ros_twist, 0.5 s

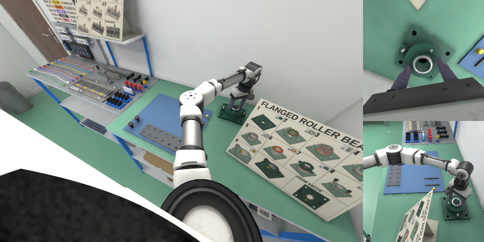R 884 -28 928, 0 0 -100, -67 74 0, 67. Base. Head 26 50. Camera 239 34 1439, 58 28 -77, 44 -90 0

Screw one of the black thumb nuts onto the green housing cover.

twist: {linear: {x: -0.073, y: 0.117, z: 0.036}, angular: {x: 0.00, y: -0.01, z: 0.60}}
gripper: {position: 0.040}
cmd_vel: {linear: {x: 0.000, y: 0.000}, angular: {z: 0.000}}
head: {pan: 0.00, tilt: 0.00}
